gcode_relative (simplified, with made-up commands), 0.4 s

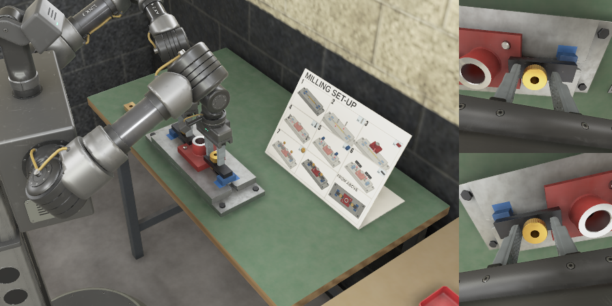R 496 -6 93, 1 0 -100, -27 96 0, 44. L 455 153 93, 0 -1 -100, -12 99 -1, 44. Base. Camera 108 -1228 1163, 26 73 -64, 94 -34 -1

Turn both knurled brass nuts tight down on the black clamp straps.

T1 G91 G1 X-0.6 Y0.5 Z0.2 A-0.1 B0.0 C48.5 S44.3
T2 G91 G1 X0.3 Y-0.1 Z0.3 A-0.1 B0.0 C48.1 S44.3
